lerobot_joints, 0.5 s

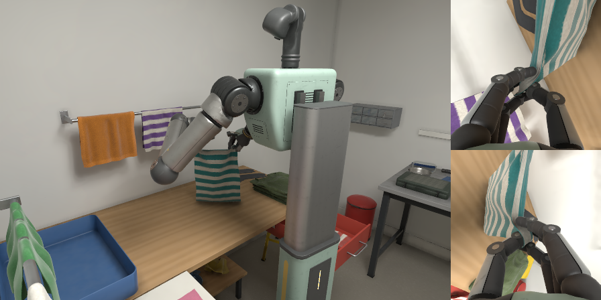R joints 14 15 -44 134 -60 -105 114, 454 -27 1140, 76 4 -65, 64 -20 74, 0, tips 0 0 143, 23 -7 143, 0 14 150, -23 -12 139. L joints 18 37 -19 124 -62 -47 73, 564 133 1139, 67 -37 -64, -51 41 -76, 0, tips 0 -1 142, 23 7 143, 0 -12 150, -23 11 140. Torso joints 935. Base. Camera -687 726 1550, 81 -50 -30, -52 -85 1
{"right_j1.pos": 14.5, "right_j2.pos": 14.7, "right_j3.pos": -43.6, "right_j4.pos": 134.1, "right_j5.pos": -60.1, "right_j6.pos": -104.6, "right_j7.pos": 114.3, "right_grip.pos": 0, "right_thumb_x.pos": 0.0, "right_thumb_y.pos": 0.5, "right_thumb_z.pos": 142.6, "right_index_x.pos": 23.0, "right_index_y.pos": -7.1, "right_index_z.pos": 143.2, "right_middle_x.pos": 0.0, "right_middle_y.pos": 13.7, "right_middle_z.pos": 150.3, "right_ring_x.pos": -23.0, "right_ring_y.pos": -12.3, "right_ring_z.pos": 139.4, "left_j1.pos": 17.9, "left_j2.pos": 37.2, "left_j3.pos": -19.3, "left_j4.pos": 124.5, "left_j5.pos": -62.4, "left_j6.pos": -47.1, "left_j7.pos": 73.0, "left_grip.pos": 0, "left_thumb_x.pos": 0.0, "left_thumb_y.pos": -1.1, "left_thumb_z.pos": 142.1, "left_index_x.pos": 23.0, "left_index_y.pos": 7.4, "left_index_z.pos": 142.8, "left_middle_x.pos": 0.0, "left_middle_y.pos": -12.5, "left_middle_z.pos": 149.9, "left_ring_x.pos": -23.0, "left_ring_y.pos": 10.6, "left_ring_z.pos": 139.9, "t1.pos": 935.3, "forward.pos": 0.0, "left.pos": 0.0, "turn_left.pos": 0.0}

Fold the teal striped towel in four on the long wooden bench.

{"right_j1.pos": 13.6, "right_j2.pos": 14.7, "right_j3.pos": -45.2, "right_j4.pos": 133.5, "right_j5.pos": -59.9, "right_j6.pos": -104.6, "right_j7.pos": 116.0, "right_grip.pos": 0, "right_thumb_x.pos": 0.0, "right_thumb_y.pos": 22.5, "right_thumb_z.pos": 127.1, "right_index_x.pos": 23.0, "right_index_y.pos": -14.4, "right_index_z.pos": 138.6, "right_middle_x.pos": 0.0, "right_middle_y.pos": -13.6, "right_middle_z.pos": 138.2, "right_ring_x.pos": -23.0, "right_ring_y.pos": -12.5, "right_ring_z.pos": 139.4, "left_j1.pos": 16.0, "left_j2.pos": 38.5, "left_j3.pos": -18.8, "left_j4.pos": 124.6, "left_j5.pos": -62.3, "left_j6.pos": -46.3, "left_j7.pos": 72.9, "left_grip.pos": 0, "left_thumb_x.pos": 0.0, "left_thumb_y.pos": -21.6, "left_thumb_z.pos": 127.4, "left_index_x.pos": 23.0, "left_index_y.pos": 14.5, "left_index_z.pos": 138.2, "left_middle_x.pos": 0.0, "left_middle_y.pos": 13.1, "left_middle_z.pos": 138.2, "left_ring_x.pos": -23.0, "left_ring_y.pos": 10.8, "left_ring_z.pos": 139.9, "t1.pos": 935.4, "forward.pos": 0.0, "left.pos": 0.0, "turn_left.pos": 0.0}
